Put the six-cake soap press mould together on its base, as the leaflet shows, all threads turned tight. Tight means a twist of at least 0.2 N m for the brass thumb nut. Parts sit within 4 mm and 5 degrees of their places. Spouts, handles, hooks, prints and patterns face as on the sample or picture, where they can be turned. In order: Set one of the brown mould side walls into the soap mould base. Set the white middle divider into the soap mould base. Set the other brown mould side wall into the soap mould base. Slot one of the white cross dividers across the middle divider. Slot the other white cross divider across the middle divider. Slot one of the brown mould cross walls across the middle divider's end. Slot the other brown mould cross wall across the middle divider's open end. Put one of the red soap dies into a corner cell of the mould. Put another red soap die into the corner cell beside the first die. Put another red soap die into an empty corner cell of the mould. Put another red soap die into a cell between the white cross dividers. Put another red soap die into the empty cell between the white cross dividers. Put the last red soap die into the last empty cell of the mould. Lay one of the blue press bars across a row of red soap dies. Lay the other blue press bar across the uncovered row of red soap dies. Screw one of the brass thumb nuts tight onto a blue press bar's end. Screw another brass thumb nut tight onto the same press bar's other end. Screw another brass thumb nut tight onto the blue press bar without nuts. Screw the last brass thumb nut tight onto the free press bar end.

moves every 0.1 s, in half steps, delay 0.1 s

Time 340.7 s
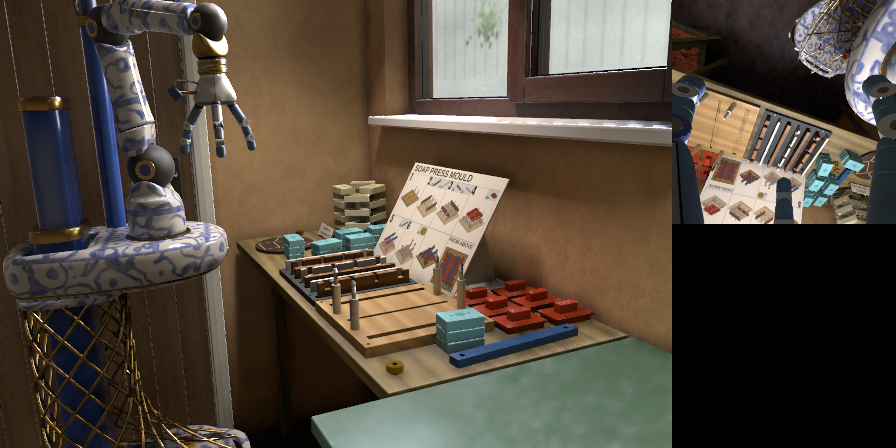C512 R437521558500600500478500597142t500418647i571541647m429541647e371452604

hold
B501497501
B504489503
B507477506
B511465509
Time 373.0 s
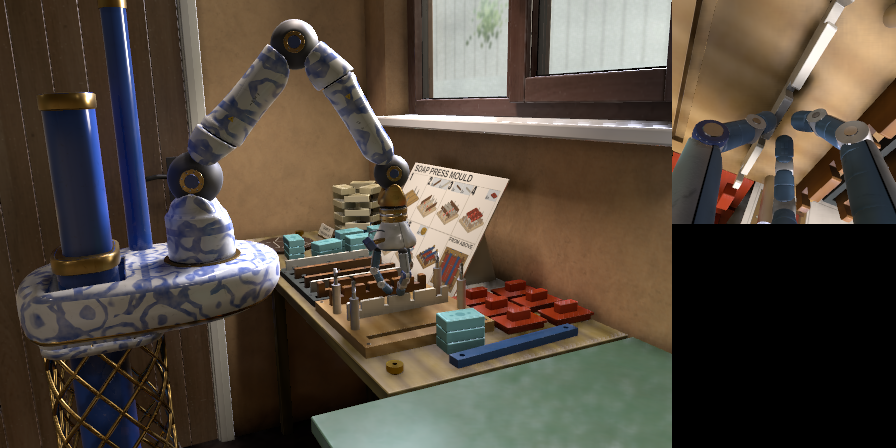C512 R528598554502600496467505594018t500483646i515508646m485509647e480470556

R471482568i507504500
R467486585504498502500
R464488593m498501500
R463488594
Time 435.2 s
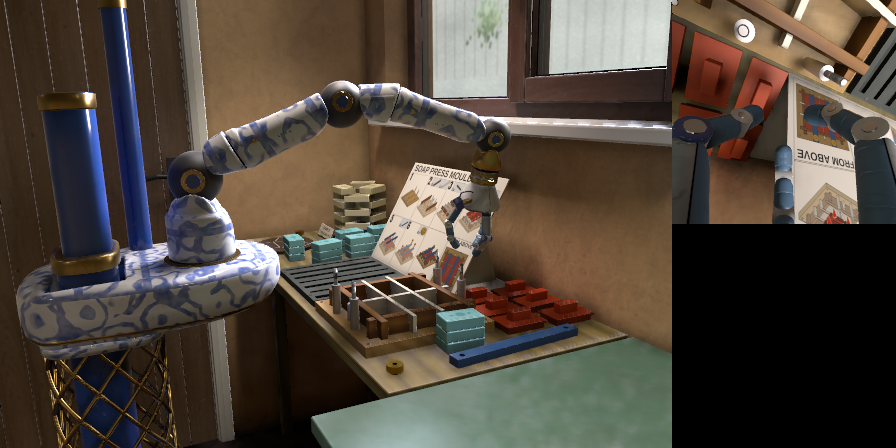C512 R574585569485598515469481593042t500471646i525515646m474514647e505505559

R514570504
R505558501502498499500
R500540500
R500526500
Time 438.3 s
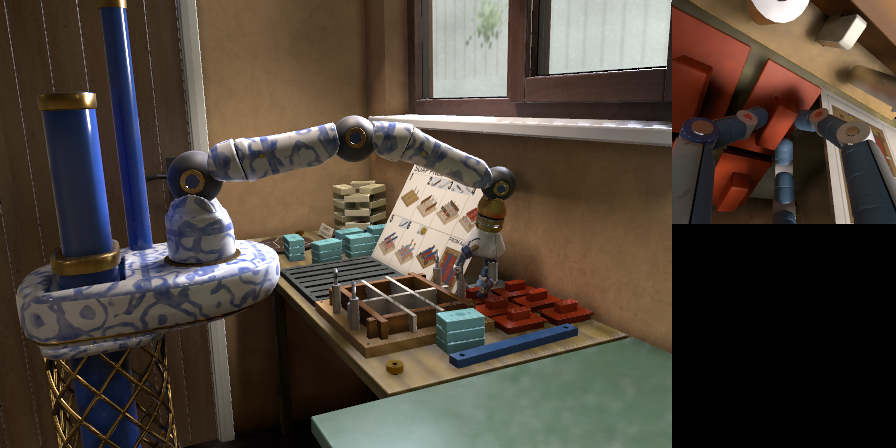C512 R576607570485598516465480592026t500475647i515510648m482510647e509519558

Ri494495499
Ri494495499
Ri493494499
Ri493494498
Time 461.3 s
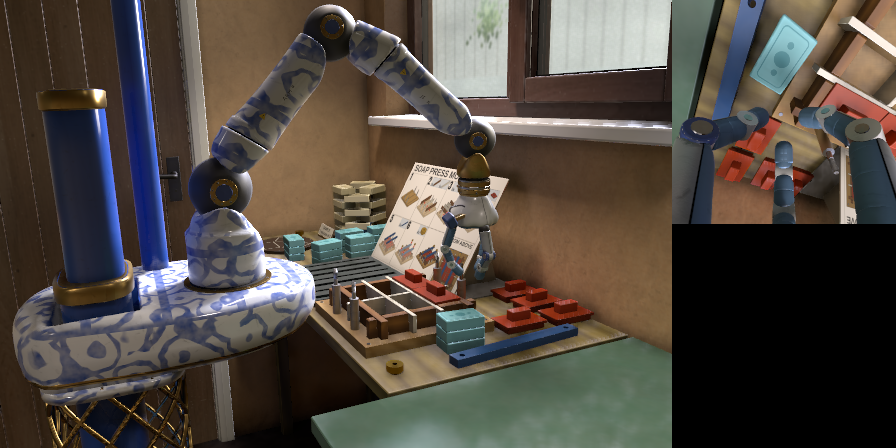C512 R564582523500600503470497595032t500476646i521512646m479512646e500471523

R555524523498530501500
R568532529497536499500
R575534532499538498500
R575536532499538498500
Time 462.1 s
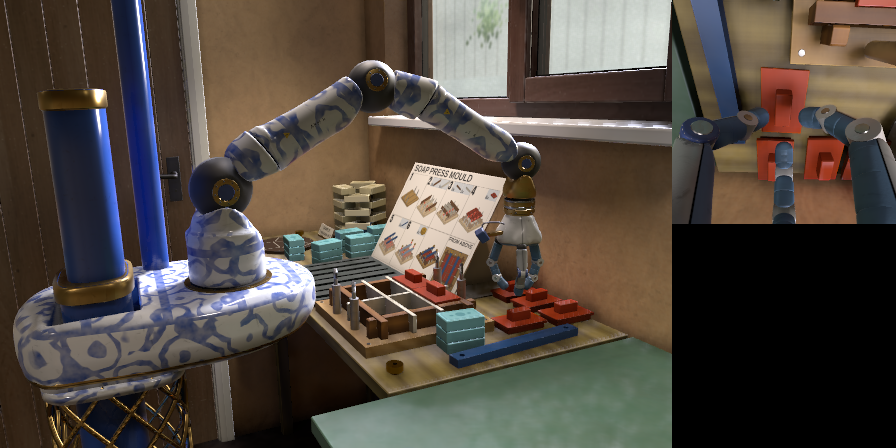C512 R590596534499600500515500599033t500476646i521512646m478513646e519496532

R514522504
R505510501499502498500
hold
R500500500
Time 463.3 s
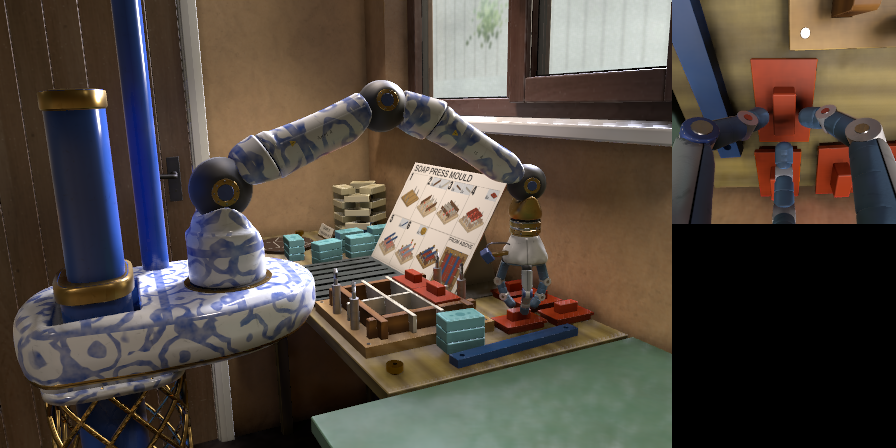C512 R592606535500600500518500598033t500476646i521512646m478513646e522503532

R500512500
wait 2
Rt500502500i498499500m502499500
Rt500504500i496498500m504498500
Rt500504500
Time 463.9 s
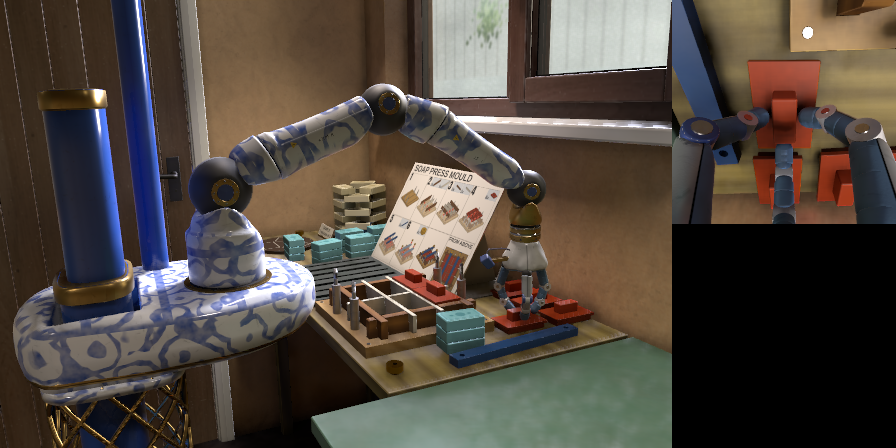C512 R592608535500600500518500598031t500477646i520511646m479512646e522504532

Rt500504500i496498500m504498500
Rt500504500i496498500m504498500
Rt500499500i501500500m504497500
Rt500503499i496498498m503498498
Rt500508496i490494495m509495495
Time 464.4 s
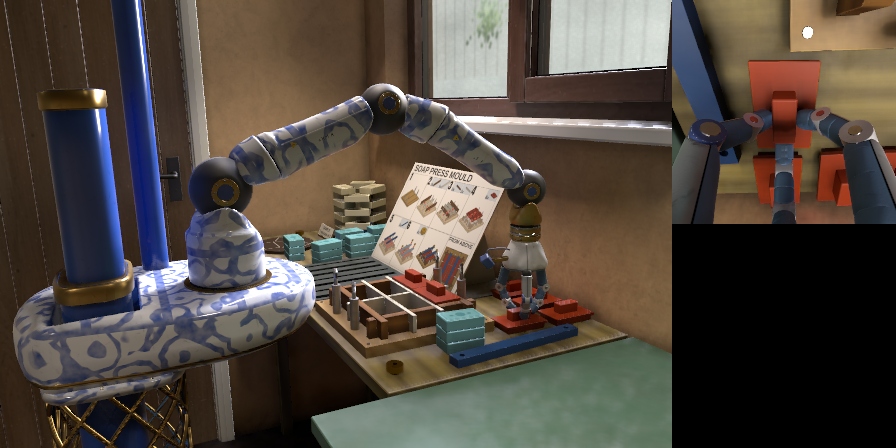C512 R592608535500600500518500598024t500480647i518510647m483510647e522504532

Rt500510496i488493494m510495495
Rm509495495
Ri490493495
hold
Ri489492494
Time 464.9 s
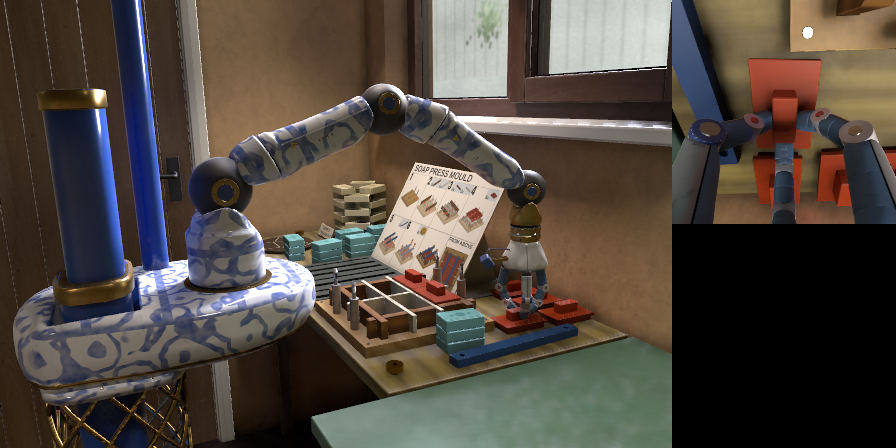C512 R592608535500600500518500598020t500482646i516510646m485509645e522504532

R498498501
R498488501
R500476500500502500500e492488507
R500464500500508500500t500509496i489492494m509495496
R500456500500514500500t500510496
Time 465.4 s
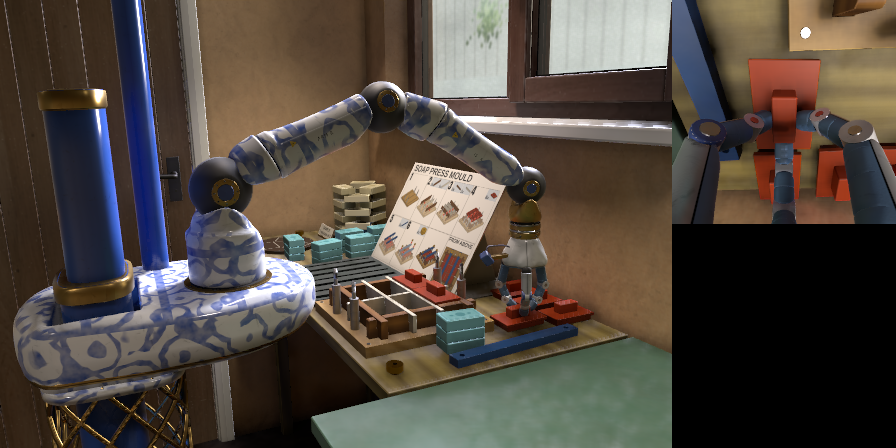C512 R592605535500600500519500598020t500481646i516509646m485509645e521502533

R499444498500524500500t500511495i487491493m511494495
R496434498500532500500t500512494i485490491m513493493
R488434500500536500500
R478442499501538502500i485489491
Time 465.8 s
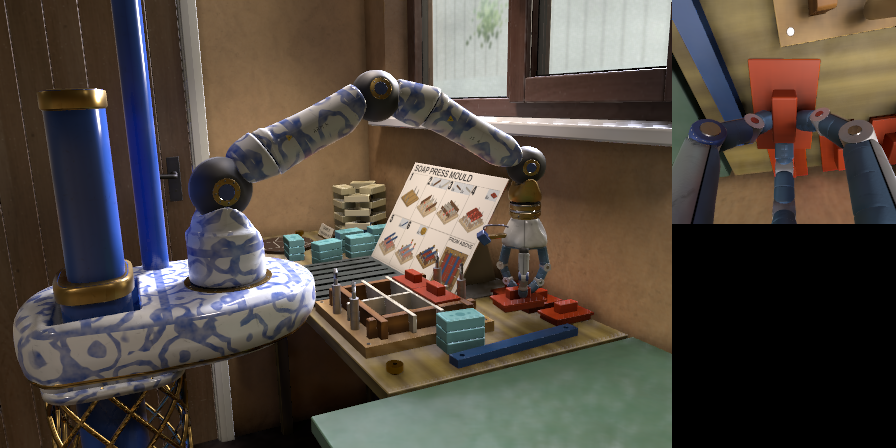C512 R592593535501600501537499593020t500482646i516509646m485509645e517495534

R466454497501538502500
R451466496500538500500
R435480497498538501500
R425490495499538503500
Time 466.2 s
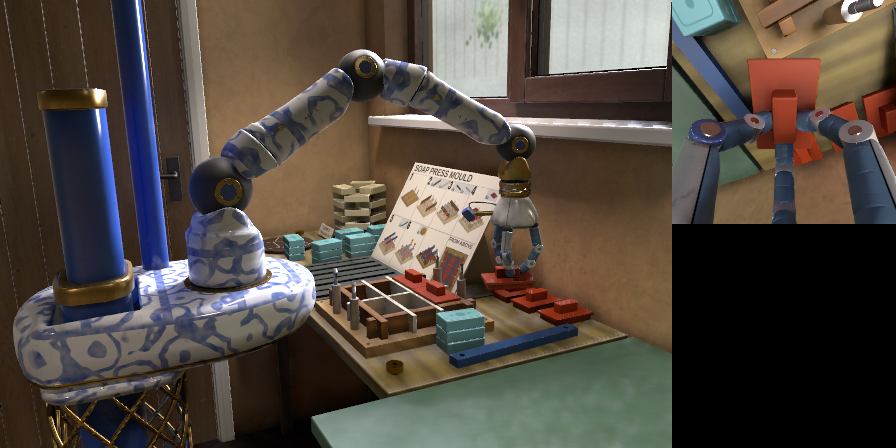C512 R583584534501600501562498579019t500482646i516509646m485509645e509484536

R423498495501538502500e450456518
R420500494500540500500
R418500495498540501500
R420498494499538503500
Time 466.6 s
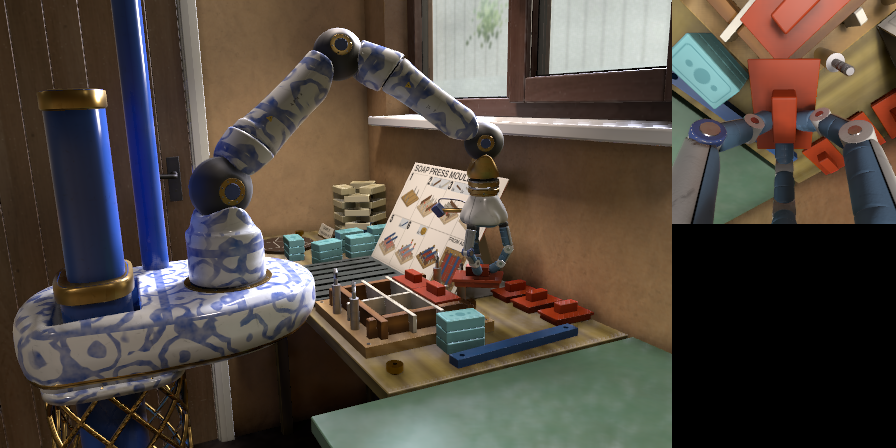C512 R567584533502600501581498558019t500482646i516509646m485509645e498474539

R420500494499538503500
R418500495499538503500
R418500495498538501500
R420498494500538500500i486489491m511493494
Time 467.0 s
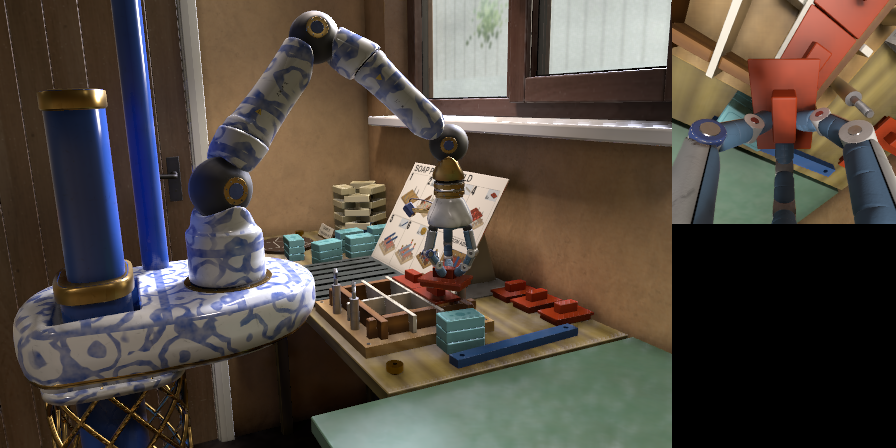C512 R550584532501600501594499533019t500482646i516509646m485509645e487467539

R420500494501538502500
R420500494501538502500
R424502496499536503500
R430504495499534503500
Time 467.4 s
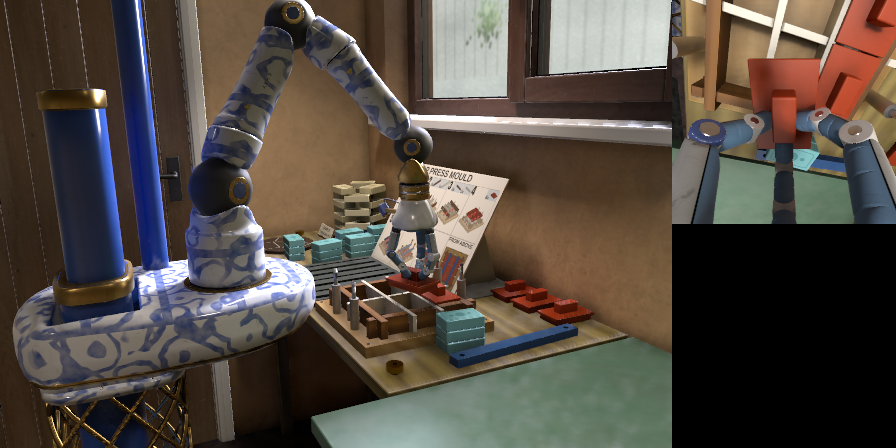C512 R533584531501600501600499506019t500482646i516509646m485509645e476461537

R441512495498528501500
R456516496500522500500
R471518498501512502500e496502509
R487516498501506502500e504506511
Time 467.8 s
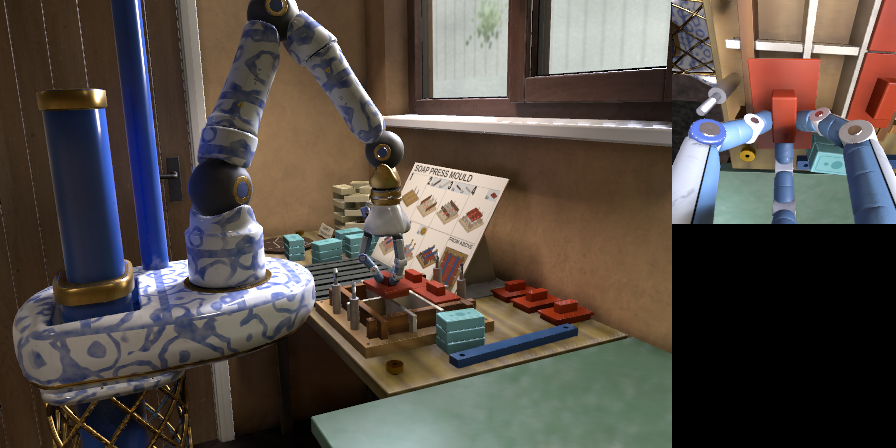C512 R521587530501600501599499487019t500482646i516509646m485509645e473459536

R496510500
Rt501512494i486488491
hold
hold
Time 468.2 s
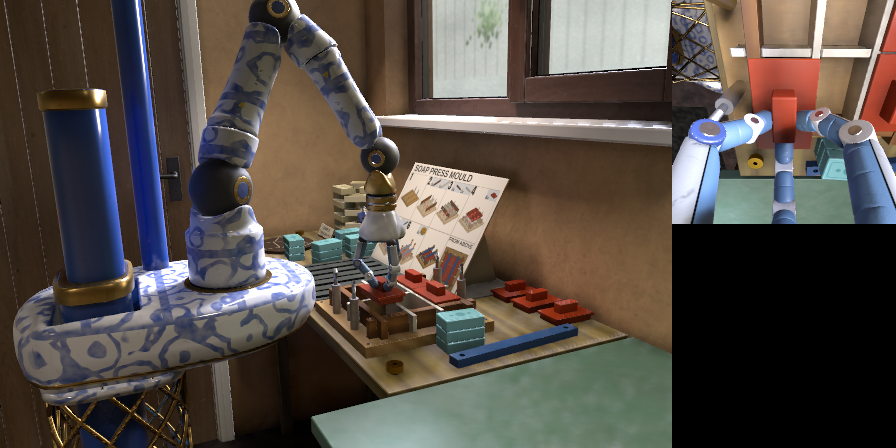C512 R520589530500600501599500486020t500482646i516509646m485509645e473460537

R500508500
R501516502500502500500
R501520502
R501518502
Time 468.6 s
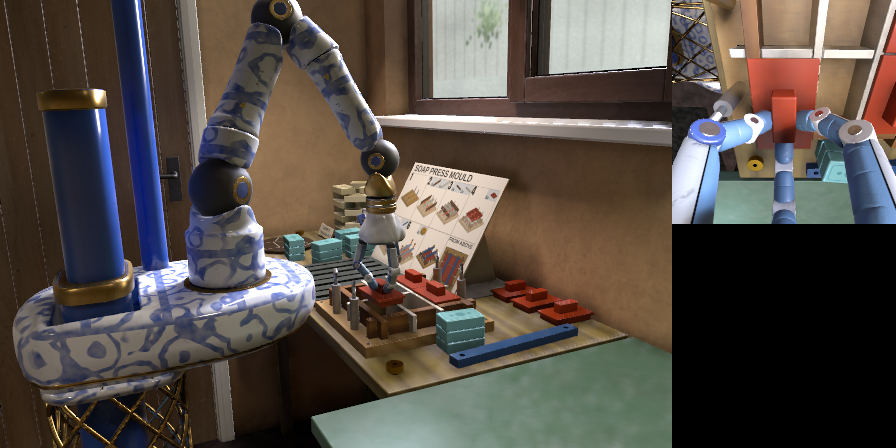C512 R520591531500600501599500485020t500482646i516509646m485509645e476461539

R500518500
R502518499
R500516500
R500512500
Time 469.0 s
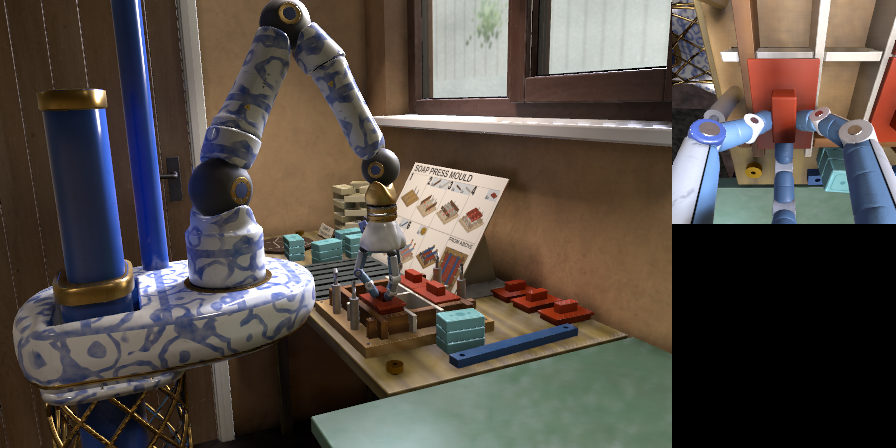C512 R521595531500600501599500485020t500482646i516509646m485509645e479463540

R500506500
hold
Rt501513494m510494495
hold
R500500500t501510496i489491494m508495497
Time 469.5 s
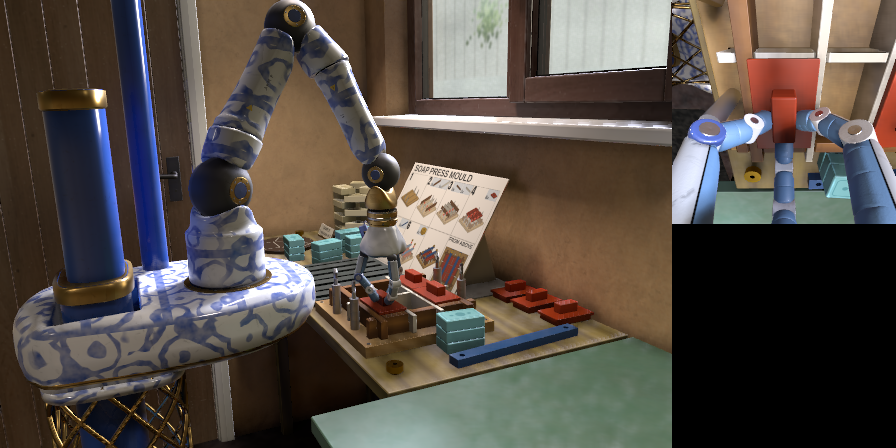C512 R521596531500600501599500485020t500482646i516509646m485509645e480464540

Rt500503499i496497498m503498499
Rt500499500i501500500m500500499
Rt500499500i501500500m499501500
Rt500498500i501501500m498501500
Rt500498500i502501500m498501500
Rt500498500m498501500
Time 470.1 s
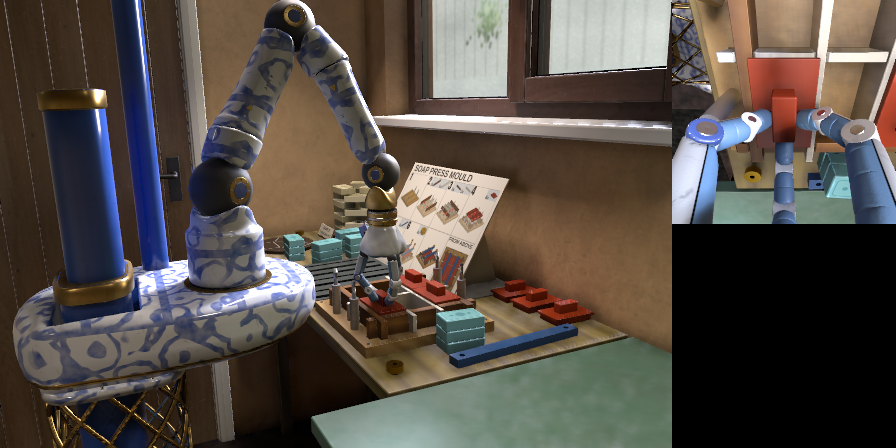C512 R521596531500600501599500485026t500478646i519511646m483510646e480464540

hold
Rt500498500i502501500m498501500
Rm497501500
Rm497501501
Rt500499500m498501501
hold
Ri501501500
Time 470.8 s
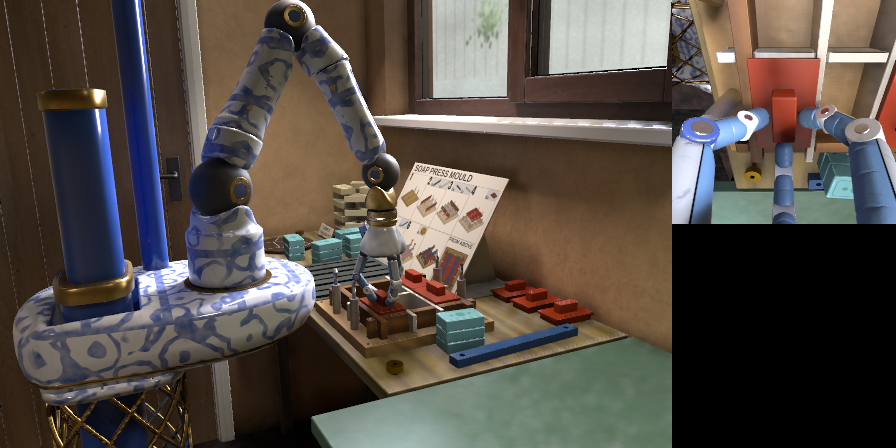C512 R521596531500600501599500485032t500476646i521512646m479512647e480464540

hold
R500498500
R500488500
R502478499
R508468498500496500500
R522466498501492497500
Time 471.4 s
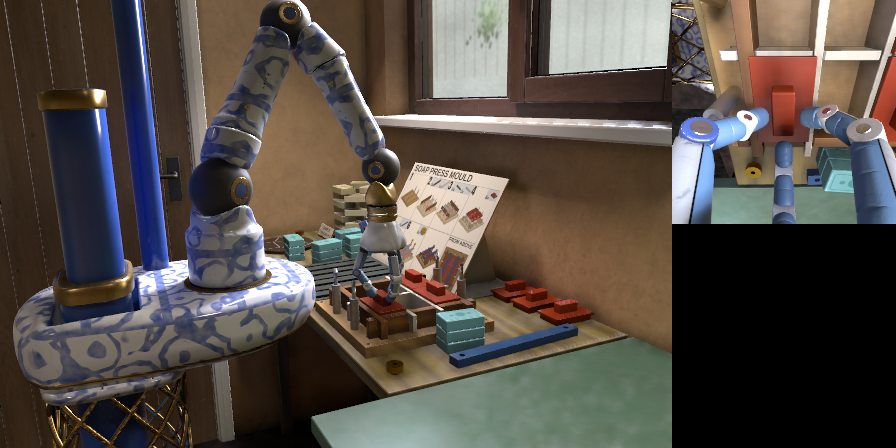C512 R521592531500600501599500486033t500476646i521513646m479512647e477462539

R550474498501488497500
R575484497500486496500
R596496497500484496500
R602504496501482495500
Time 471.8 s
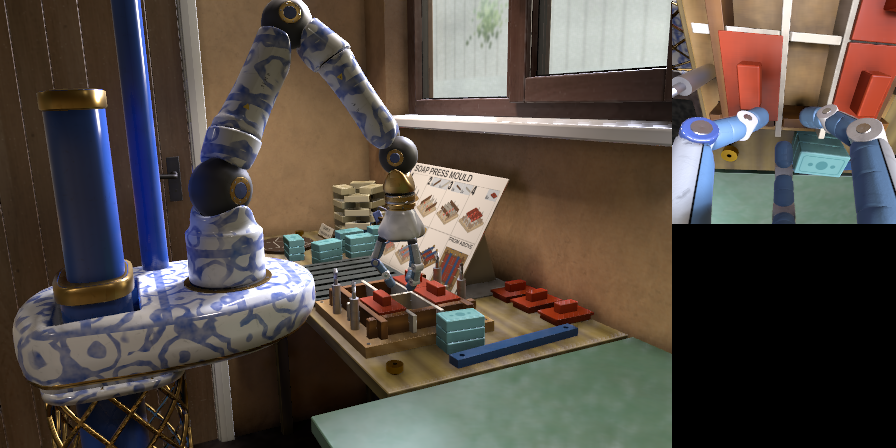C512 R535588530503600501600497495033t500476646i521513646m479512647e482464539

R606508498501482495500
R607510504501482495500e561544513
R605510512500482493500
R604510520500482493500
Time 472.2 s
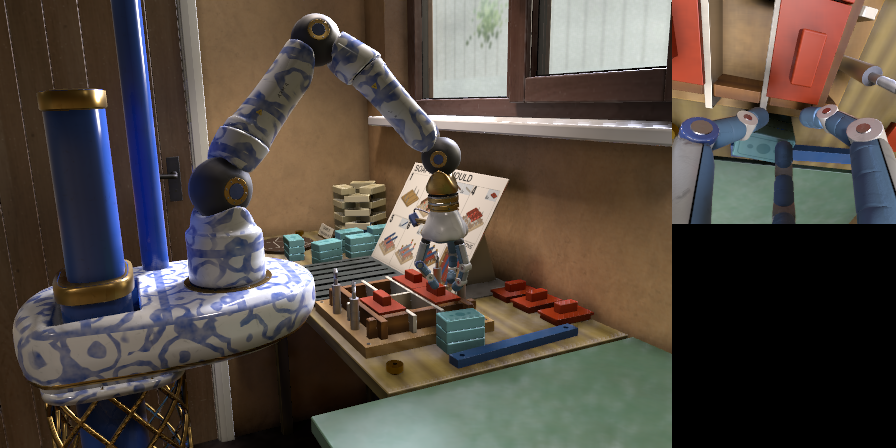C512 R558590531506600502599494509033t500476646i521513646m479512647e495473541

R602510530500484493500
R599510541500482493500
R594510549500482493500
R591510555502482492500
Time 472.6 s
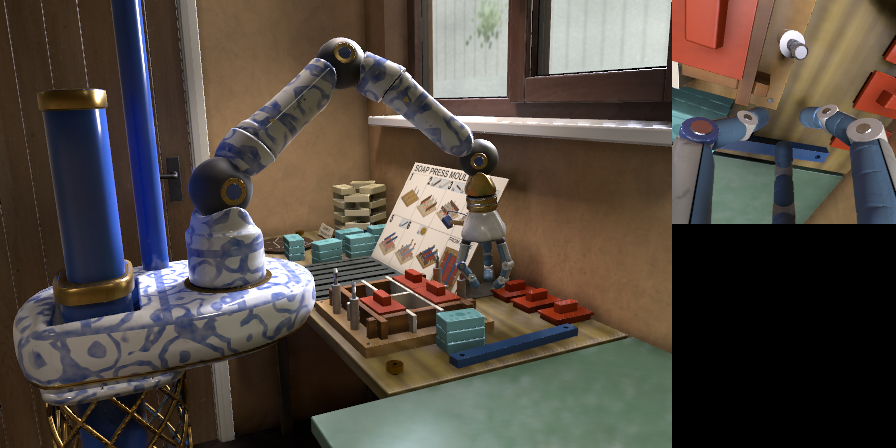C512 R579592538509600503597491521033t500476646i521513646m479512647e506485543

R586510563502484492500
R583510569500484493500
R576512566500484493500e534572517
R568514560500486493500
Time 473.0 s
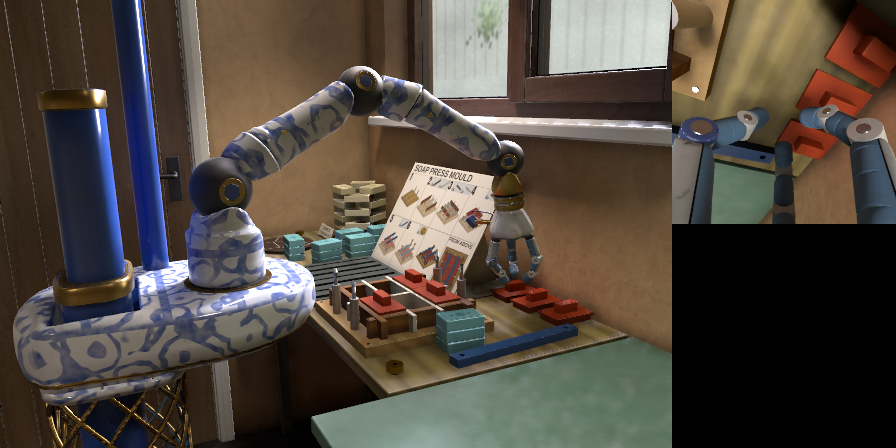C512 R596594551512599504594487533033t500476646i521513646m479512647e514499546

R553518550500488493500
R540522537501492495500
R525520522
R513516511501498497500
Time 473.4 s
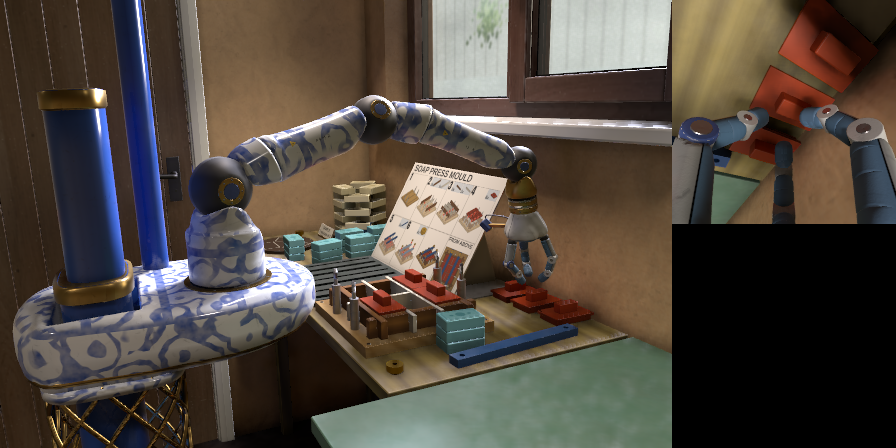C512 R605598559515599504591485538033t500476646i521513646m479512647e519511546

R503508505
hold
hold
R500500500
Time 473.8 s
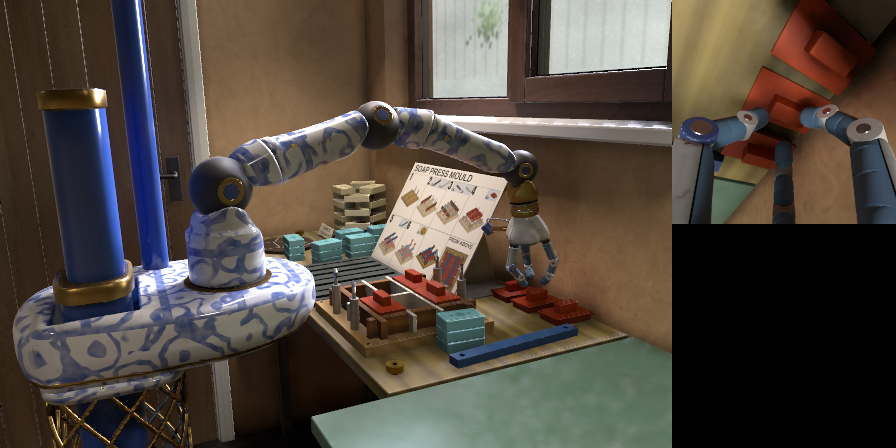C512 R606599560516599504591484539033t500476646i521513646m479512647e519512546

R500502500
R500512500
R501522502
R501530502
R501530502
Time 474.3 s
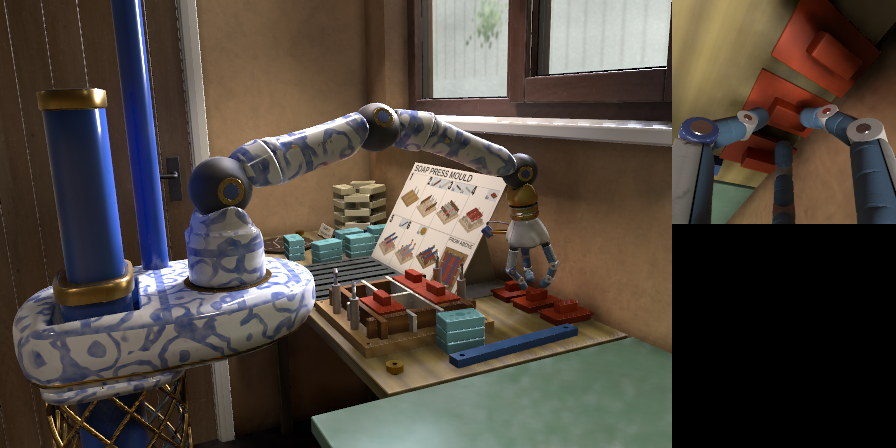C512 R606603560515599504591484539033t500476646i521513646m479512647e520515546

R500528500501500502500
R500522500
R500512500
hold
